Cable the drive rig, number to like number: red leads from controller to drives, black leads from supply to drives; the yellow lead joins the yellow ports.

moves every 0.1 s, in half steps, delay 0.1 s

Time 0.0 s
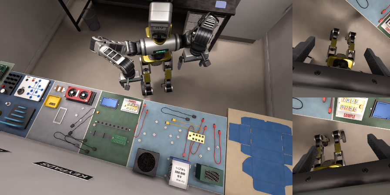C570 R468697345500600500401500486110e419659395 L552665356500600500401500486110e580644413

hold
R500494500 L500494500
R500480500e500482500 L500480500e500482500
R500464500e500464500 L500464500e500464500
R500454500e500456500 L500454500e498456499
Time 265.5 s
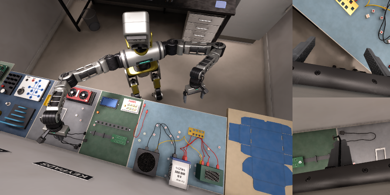C570 R365698262473588460404479518002e370680348 L569720325511590458403500474109e608688402

R525448507501502498500
R541458516501504496500e514472496
R560470524504506495500
R575478528504506495500
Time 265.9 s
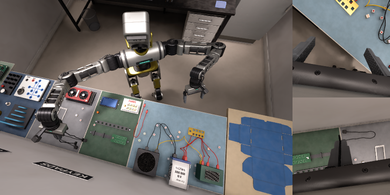C570 R371687263475588461404481519002e373675346 L569720325511590458403500474109e608688402

R587486530504508493500
R590490533505508491500
R592490533505508491500
R590488535504508493500e520478489
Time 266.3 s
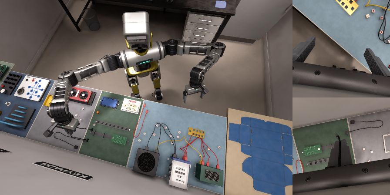C570 R389683270477590464404485524002e376672344 L569720325511590458403500474109e608688402

R590488533504508493500e523468494
R590488533505508491500e525458499
R590488533505508491500e530452505
R590488535505508491500e535446508
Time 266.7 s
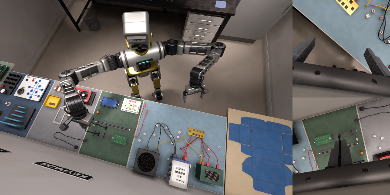C570 R409680277480593468405489530002e381665343 L569720325511590458403500474109e608688402

R590488535504510493500e538450505
R590486533504510493500e543460496
R590488533504508493500e547462495
R590488533504508493500e550460500
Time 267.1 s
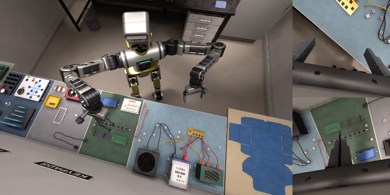C570 R429678285483595472407494536002e389655343 L569720325511590458403500474109e608688402

R590488533505508491500e553464497
R590488533505508491500e554472493
R589488532504508493500e557476492
R583488531504508495500e554480493
